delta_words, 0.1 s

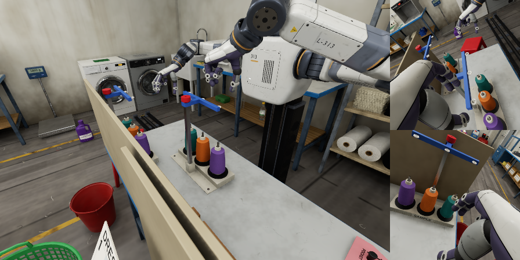R -156 297 932, -8 94 -32, -90 -21 -39, 73, tips 15 3 124, 24 91 126, 6 91 125, -10 40 66, -22 39 59. L 73 160 547, 2 98 22, 73 14 -67, 47, tips 15 -16 124, 24 -78 125, 6 -78 125, -10 -41 65, -21 -39 60. Camera 535, -2 49 87, 100 4 0

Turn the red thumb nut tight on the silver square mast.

done
